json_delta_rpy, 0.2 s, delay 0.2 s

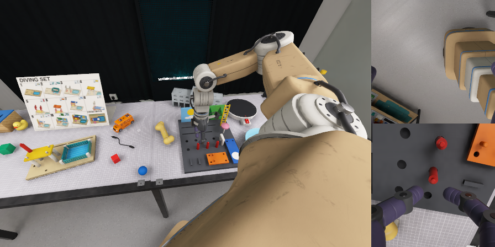R 300 -431 853, 0 0 -100, -84 54 0, 22, tips 0 -19 146, 0 19 147. L 404 355 1135, 0 0 -100, 0 -100 0, 126, tips 0 75 146, 0 -74 147. Base. Head -50 45. Camera 73 -63 1381, 45 -54 -71, -77 -64 0

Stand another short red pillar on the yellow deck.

{"right": {"position": {"x": -0.2, "y": -0.4, "z": -14.9}}}
